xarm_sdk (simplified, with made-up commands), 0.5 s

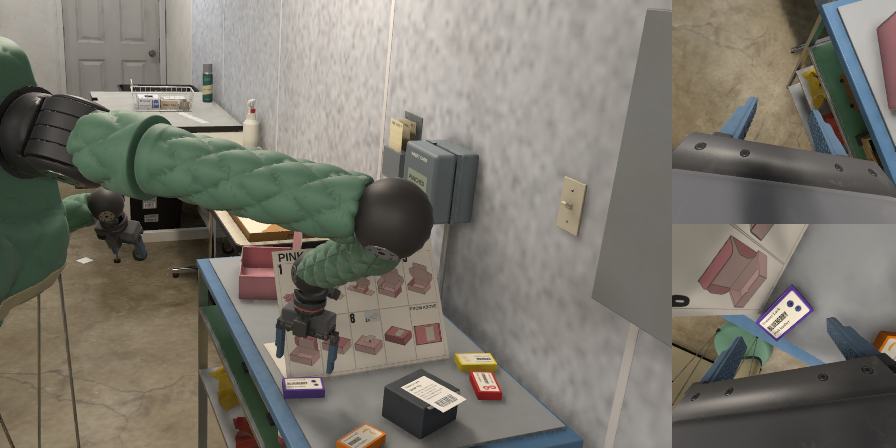R 458 -499 93, 2 4 -100, 4 -100 -4, 110. L 652 145 142, 56 15 -82, 23 -97 -2, 70. Base. Camera -810 -1112 893, 86 38 -33, 42 -90 6
right.set_servo_cartesian([458.1, -498.8, 93.5, -177.7, -1.3, 2.2])
right.set_gripper_position(849)
left.set_servo_cartesian([652.2, 144.6, 141.6, -178.7, -35.1, 12.9])
left.set_gripper_position(540)
base.move(0.0, 0.0, 0.0)

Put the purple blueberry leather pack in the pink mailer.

right.set_servo_cartesian([459.5, -497.6, 68.7, -180.0, -0.1, 33.7])
left.set_servo_cartesian([652.0, 144.6, 141.7, -178.8, -35.1, 12.9])
base.move(0.1, 0.0, 0.0)
